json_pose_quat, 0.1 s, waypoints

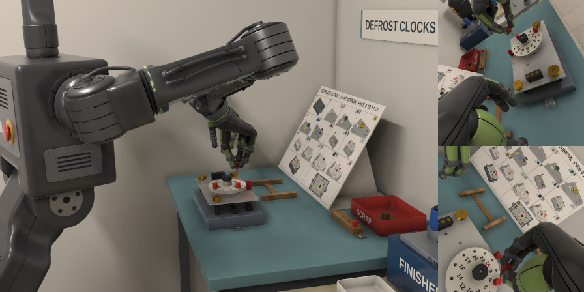R 470 -23 144, 1 0 -100, 100 3 1, 2, tips 15 37 124, 24 55 126, 6 53 125, -10 43 56, -22 42 51. L 568 193 130, 1 0 -100, 9 100 0, 47, tips 15 -16 124, 23 -78 126, 6 -78 125, -10 -41 66, -22 -39 60. Base. Camera -305 -1091 514, 54 80 -24, 82 -57 -3
{"right": {"position": [0.470, -0.023, 0.144], "rotation": [0.005, 0.696, 0.718, 0.003], "gripper": 0.002, "thumb": [0.015, 0.037, 0.124], "index": [0.024, 0.055, 0.126], "middle": [0.006, 0.053, 0.125], "ring": [-0.010, 0.043, 0.056], "little": [-0.022, 0.042, 0.051]}, "left": {"position": [0.568, 0.193, 0.130], "rotation": [0.004, 0.045, 0.999, 0.000], "gripper": 0.047, "thumb": [0.015, -0.016, 0.124], "index": [0.023, -0.078, 0.126], "middle": [0.006, -0.078, 0.125], "ring": [-0.010, -0.041, 0.066], "little": [-0.022, -0.039, 0.060]}, "base": [0.000, 0.000, 0.000]}

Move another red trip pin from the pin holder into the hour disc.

{"right": {"position": [0.431, 0.031, 0.135], "rotation": [0.001, 0.668, 0.744, 0.001], "gripper": 0.001, "thumb": [0.017, 0.048, 0.120], "index": [0.022, 0.046, 0.123], "middle": [0.006, 0.049, 0.123], "ring": [-0.011, 0.043, 0.055], "little": [-0.021, 0.041, 0.051]}, "left": {"rotation": [0.006, 0.049, 0.999, 0.000], "gripper": 0.048, "index": [0.023, -0.079, 0.126], "ring": [-0.010, -0.041, 0.065]}}
